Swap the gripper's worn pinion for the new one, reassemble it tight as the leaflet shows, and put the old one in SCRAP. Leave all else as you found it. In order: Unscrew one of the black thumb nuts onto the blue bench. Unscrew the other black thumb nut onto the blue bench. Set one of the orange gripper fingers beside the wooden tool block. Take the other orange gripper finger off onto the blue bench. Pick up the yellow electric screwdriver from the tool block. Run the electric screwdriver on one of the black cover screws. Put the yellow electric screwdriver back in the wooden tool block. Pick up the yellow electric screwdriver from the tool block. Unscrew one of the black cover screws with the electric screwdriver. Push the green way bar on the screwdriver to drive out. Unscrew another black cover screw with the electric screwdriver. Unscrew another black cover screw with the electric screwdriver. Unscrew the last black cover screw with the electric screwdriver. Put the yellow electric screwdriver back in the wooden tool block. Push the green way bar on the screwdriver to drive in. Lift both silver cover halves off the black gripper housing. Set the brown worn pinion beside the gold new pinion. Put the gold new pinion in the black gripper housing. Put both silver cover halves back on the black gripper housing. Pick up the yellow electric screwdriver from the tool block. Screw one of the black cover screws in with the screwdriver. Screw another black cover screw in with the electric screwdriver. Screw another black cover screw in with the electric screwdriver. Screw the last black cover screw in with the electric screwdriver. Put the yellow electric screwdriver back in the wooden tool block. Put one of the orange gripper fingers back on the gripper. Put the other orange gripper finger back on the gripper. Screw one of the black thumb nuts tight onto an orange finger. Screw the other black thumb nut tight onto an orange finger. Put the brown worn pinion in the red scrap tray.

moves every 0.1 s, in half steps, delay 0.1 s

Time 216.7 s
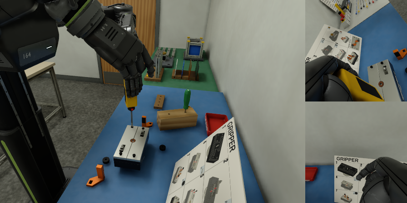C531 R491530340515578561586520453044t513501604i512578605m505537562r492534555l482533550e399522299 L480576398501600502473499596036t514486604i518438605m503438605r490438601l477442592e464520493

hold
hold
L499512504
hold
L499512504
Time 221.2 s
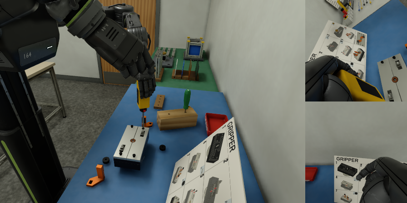C531 R491530340515578561586520453044t513501604i512578605m505537562r492534555l482533550e399522299 L491576396503600503473498596036t514486605i517438605m503438605r490438602l477442592e465520489

hold
hold
hold
hold
hold
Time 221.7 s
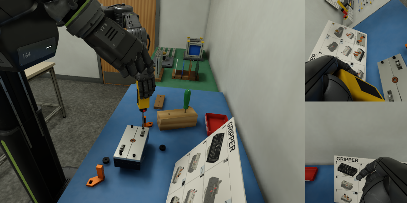C531 R491530340515578561586520453044t513501604i512578605m505537562r492534555l482533550e399522299 L491576396503600503473498596036t513486604i517438605m503438605r490438602l477442592e465521489

hold
hold
hold
hold
L499512504
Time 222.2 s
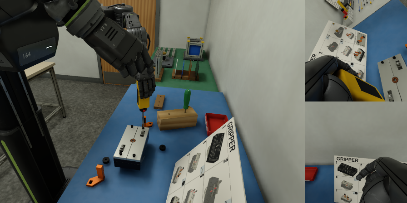C531 R491530340515578561586520453044t513501604i512578605m505537562r492534555l482533550e399522299 L491576396503600503473498596036t513486604i517438605m503438605r490438602l477442592e465521489

hold
hold
L499512504
hold
hold
